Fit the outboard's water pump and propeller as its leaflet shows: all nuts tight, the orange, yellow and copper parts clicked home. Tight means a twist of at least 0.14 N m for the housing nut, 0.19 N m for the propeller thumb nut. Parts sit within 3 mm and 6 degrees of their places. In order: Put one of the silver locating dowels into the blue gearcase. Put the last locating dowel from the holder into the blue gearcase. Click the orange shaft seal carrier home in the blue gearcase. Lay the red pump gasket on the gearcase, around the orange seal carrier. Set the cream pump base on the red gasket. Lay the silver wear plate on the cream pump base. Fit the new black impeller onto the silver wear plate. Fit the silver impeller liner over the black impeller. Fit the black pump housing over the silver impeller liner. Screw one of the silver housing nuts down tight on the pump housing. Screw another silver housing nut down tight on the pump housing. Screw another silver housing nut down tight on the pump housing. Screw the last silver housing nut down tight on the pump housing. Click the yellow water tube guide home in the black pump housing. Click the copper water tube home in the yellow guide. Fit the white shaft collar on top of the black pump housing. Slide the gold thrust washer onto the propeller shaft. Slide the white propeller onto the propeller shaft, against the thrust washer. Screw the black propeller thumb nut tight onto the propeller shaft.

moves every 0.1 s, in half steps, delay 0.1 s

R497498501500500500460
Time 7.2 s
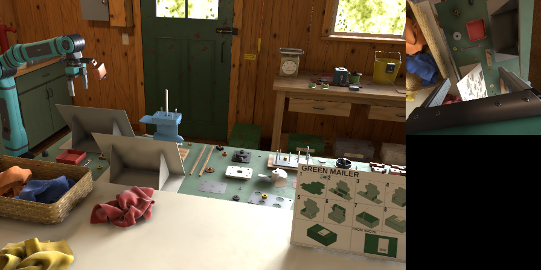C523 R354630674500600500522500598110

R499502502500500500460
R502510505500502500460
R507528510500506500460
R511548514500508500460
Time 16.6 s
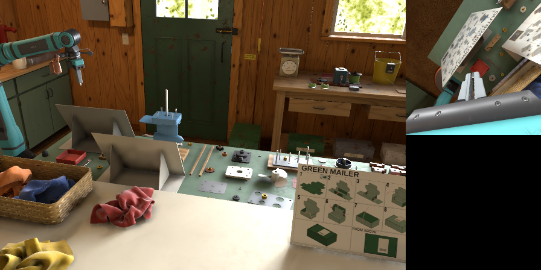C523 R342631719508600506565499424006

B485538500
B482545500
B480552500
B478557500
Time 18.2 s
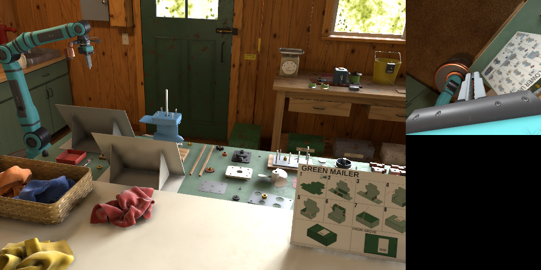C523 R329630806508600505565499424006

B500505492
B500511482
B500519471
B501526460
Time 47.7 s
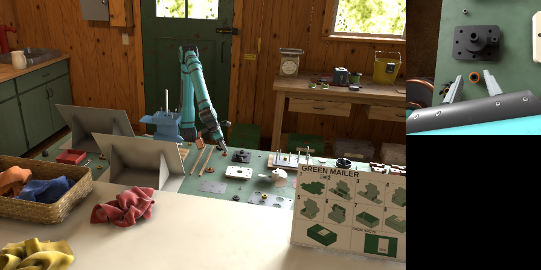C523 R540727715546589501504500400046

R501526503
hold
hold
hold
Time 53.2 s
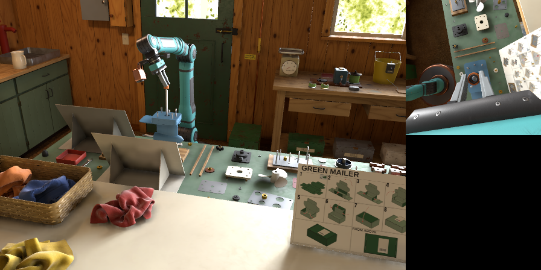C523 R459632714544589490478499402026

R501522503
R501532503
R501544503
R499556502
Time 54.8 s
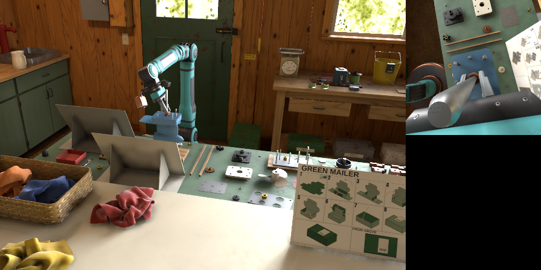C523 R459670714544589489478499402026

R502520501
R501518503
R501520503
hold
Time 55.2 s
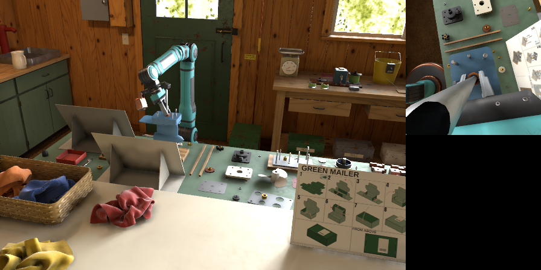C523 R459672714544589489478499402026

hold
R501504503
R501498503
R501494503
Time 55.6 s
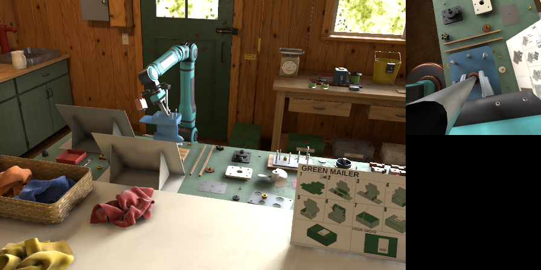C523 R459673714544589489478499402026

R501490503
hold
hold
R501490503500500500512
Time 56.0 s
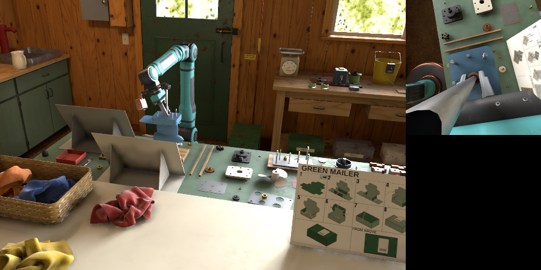C523 R459673713544589490478499402026

hold
hold
hold
R500498500
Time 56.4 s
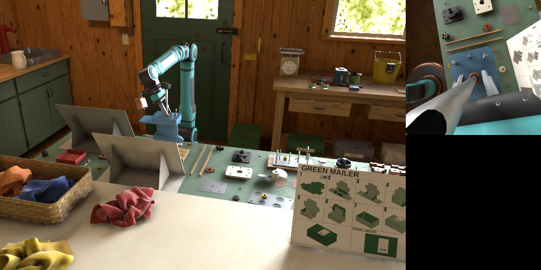C523 R459672714544589490478500402038

R501488503
R499476502
R494456504
R481442507
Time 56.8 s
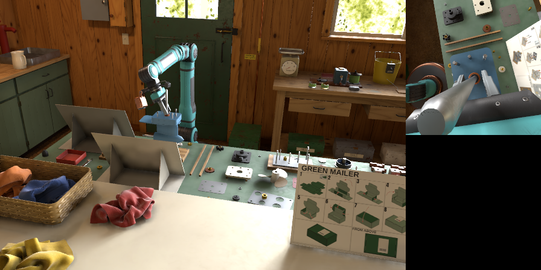C523 R458668714544589490478500402038

R459430514502504501500
R443422520504510502540
R452406524505518502540
R476392524508524506540
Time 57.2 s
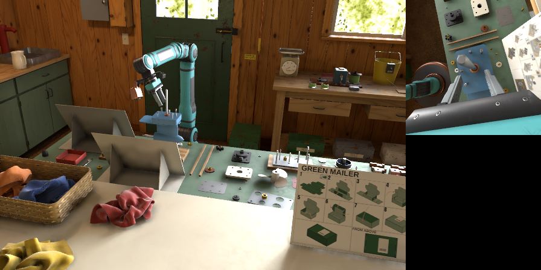C523 R450654717542590489472501404072

R508384517509528509538
R533390504511528509500
R563412487508522510500
R587438471507516510500
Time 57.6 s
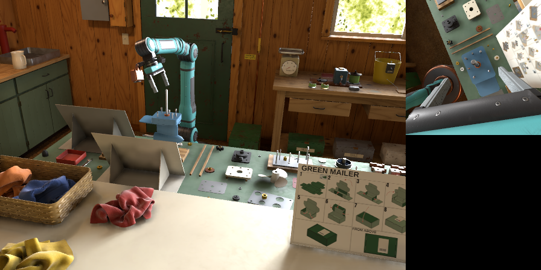C523 R454634718535593488456505410110

R604468459505510509500
R609492453503504508500
R611512449502500505500
R609522448500496504500
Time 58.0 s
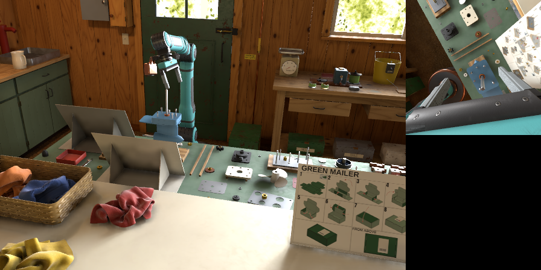C523 R473631709528595489452504413110

R607530447500494504500
R606536449500492504500
R605542446500492504500
R604544448500492504500
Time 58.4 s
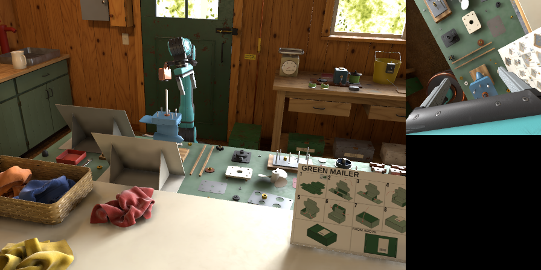C523 R493637699525596491455503411110

R604546448499492502500
R602546449499490502500
R601548451499490502500
R600550453500492504500
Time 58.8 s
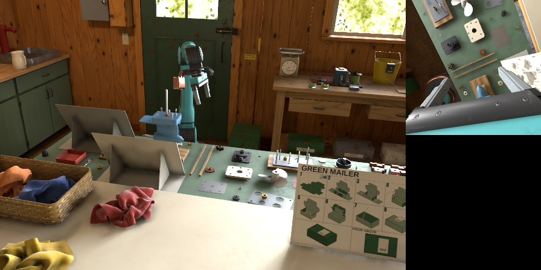C523 R512646689523597493460502408110

R600552453500492504500
R599552455500492504500
R598554457500492504500
R598554458501494503500
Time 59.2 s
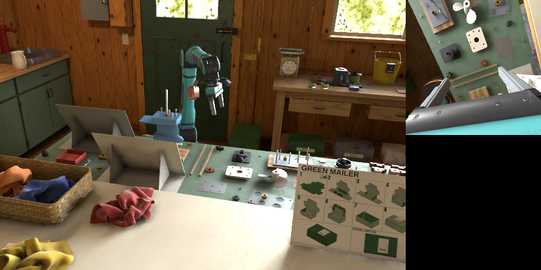C523 R531656679520598494465502406110

R598554458501494503500
R596556458500494504500
R597558460500494504500
R596558462500494504500
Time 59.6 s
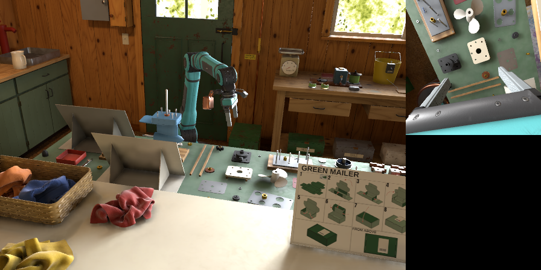C523 R549667671517599496469501405110

R595558464500496504500
R595558464500496504500
R596560467500496504500
R594562466500496504500
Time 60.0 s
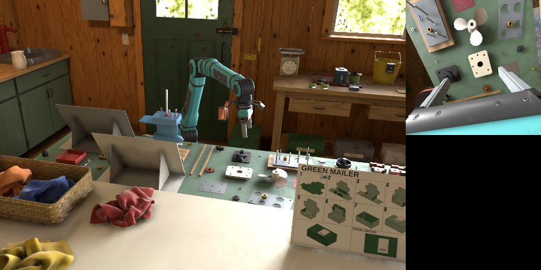C523 R567679663513599497471501404110

R594564466500496504500
R594564468500496504500
R593566469500496504500
R595566470500496504500
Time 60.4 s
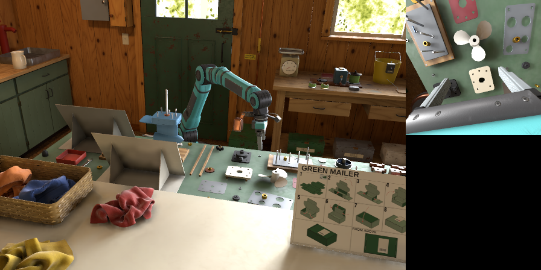C523 R585692657509600498474500404110

R595568470502498505500
R594568472502498505500
R591570473500498504500
R588568474500498504500
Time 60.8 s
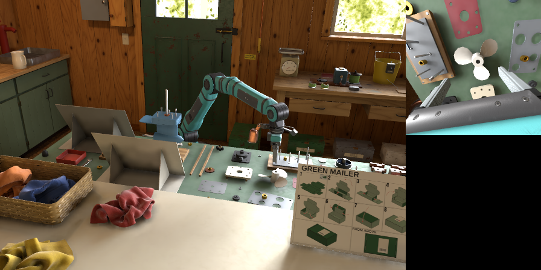C523 R603705651506600499475501403110

R584564474500498504500
R579560476500498504500
R568552480500498504500
R559544487500500504500
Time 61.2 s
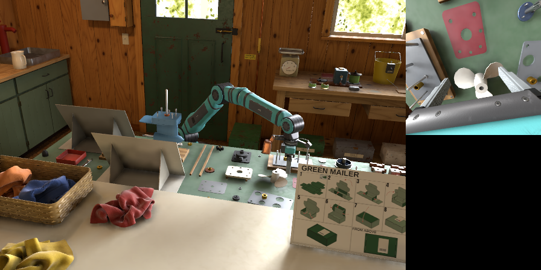C523 R618717646502600500477500403110

R546534490
R536526492499500502500
R525516494
R515510496
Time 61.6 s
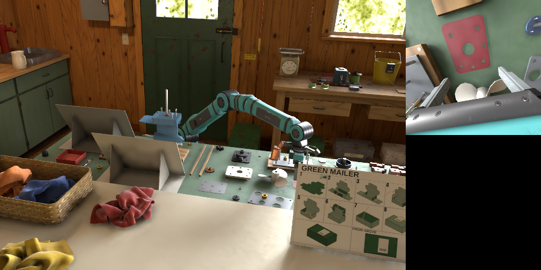C523 R626723643500600500476500403110

R506502501500500500500
R501498503
hold
hold
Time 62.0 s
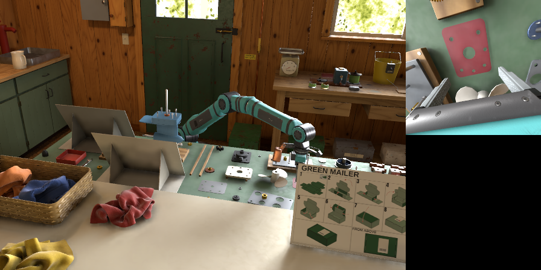C523 R627724643500600500477500403110

hold
hold
R497494501
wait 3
R498502504
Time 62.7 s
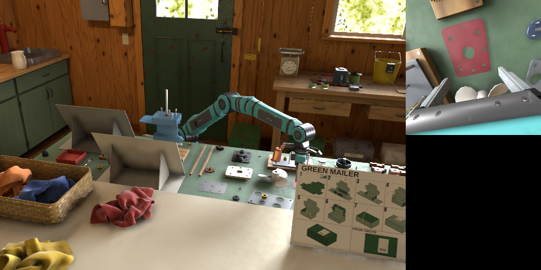C523 R627724643500600500476500403110

R498512504
R498526504
R498538504
R498542504
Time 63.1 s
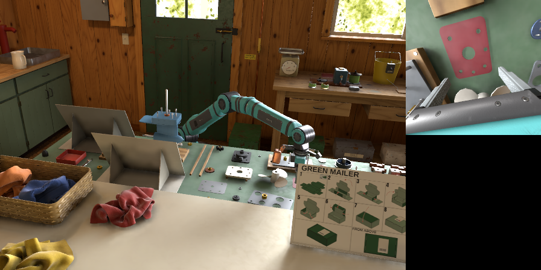C523 R627729643500600500476500403110

R498536504
R499526502
R499518502
hold
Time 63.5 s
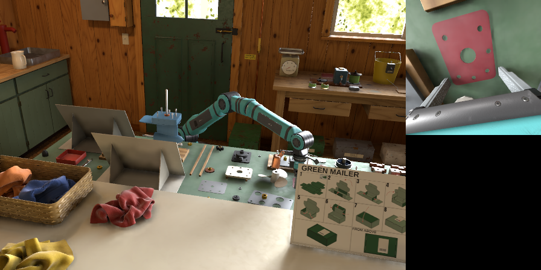C523 R627735643500600500476500403110

hold
hold
R499500502500500500483
hold
hold
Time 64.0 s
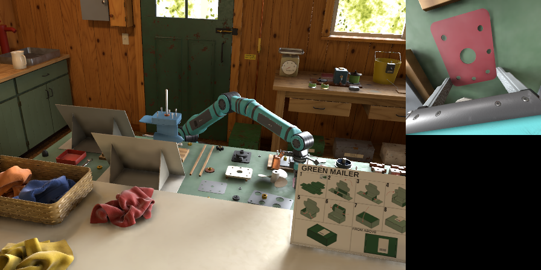C523 R627735643500600500477500403101

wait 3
R499490502
R497478501
R494456504500496500500
R489438506500492500500
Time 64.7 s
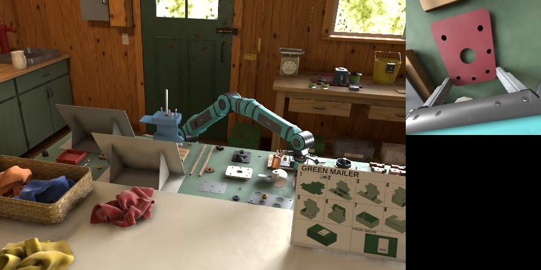C523 R626732643500600500477500403101

R474428510499482502500
R459426512497472501500
R447424516498464504500
R442420518498460504500
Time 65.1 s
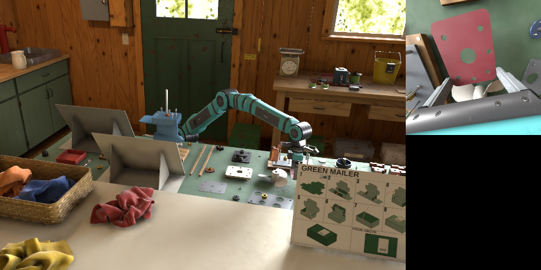C523 R620719645499600499493499400101

R439420519498458505500
R436420521498458504500
R434420521498458504500
R432420520500460504500
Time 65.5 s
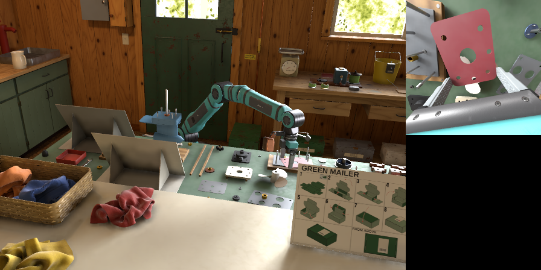C523 R608705649497600498521499402101

R433422522500458504500
R432424524500458504500
R428426524501458503500
R426426524501460503500
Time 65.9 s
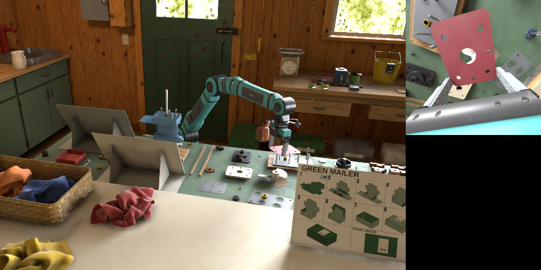C523 R596691653495600497547500412101

R425428525501458503500
R427430526501458503500
R424430527501458503500
R421432528503458503500
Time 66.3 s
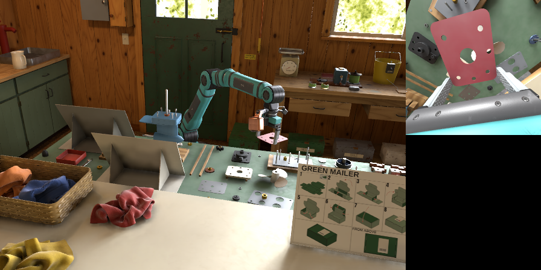C523 R582678657494600496569501428101

R421434530503458503500
R419434529504460502500
R416436530504460502500
R414438531502458501500
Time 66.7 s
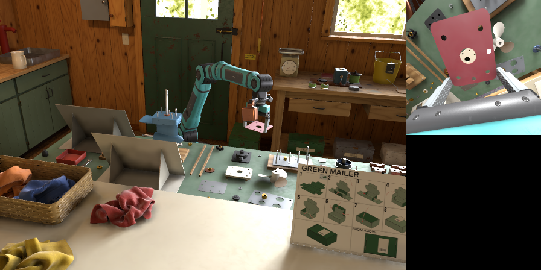C523 R567667662494600497586504449101

R413440533502458501500
R414440536504458500500
R412444535504458500500
R412444535504458500500
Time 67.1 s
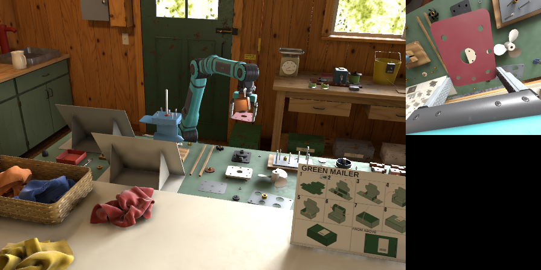C523 R551656668495600498597505475101

R409446536503458499500
R411448537503460499500
R411450537503460499500
R413454538504458502500
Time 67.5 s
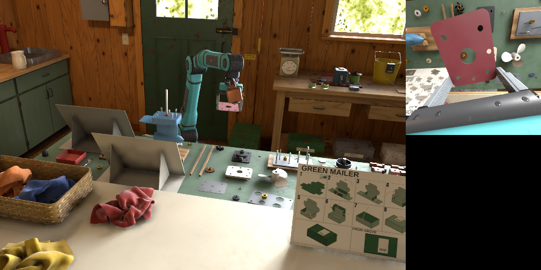C523 R534647675496600498600504502101

R415456538504458502500
R415460538503458499500
R417462539503458499500
R416464541503458499500
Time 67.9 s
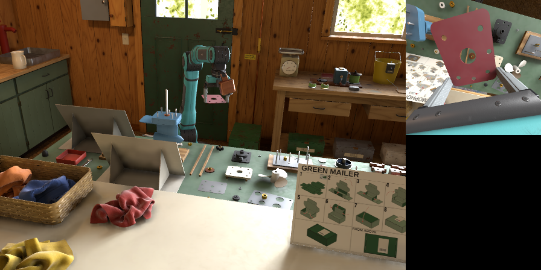C523 R519640682497600499595503530101

R420468541503458499500
R420470541503458499500
R422472542503458499500
R421476543503460499500
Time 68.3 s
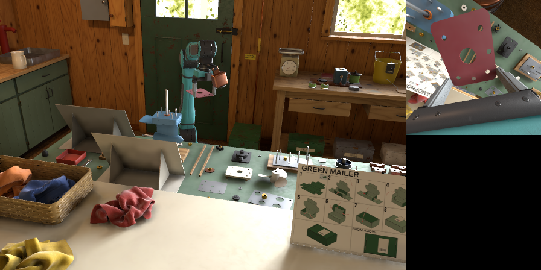C523 R504634689498600500583502555101

R423478544500460500500
R426482543500458500500
R428484544500458500500
R428488544503458499500
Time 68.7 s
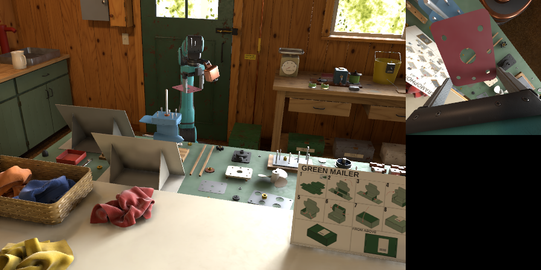C523 R490631697499600500565501576101

R429490545501460498500
R432492544500460500500
R439492543500462500500
R446496537500466500500
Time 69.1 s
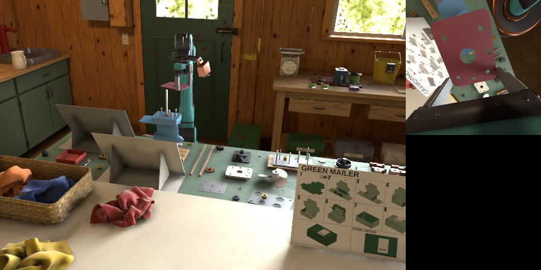C523 R478630705500600500543500590101

R453498531500472500500
R461498528500476500500
R470498524502480501500
R478496519500484500500
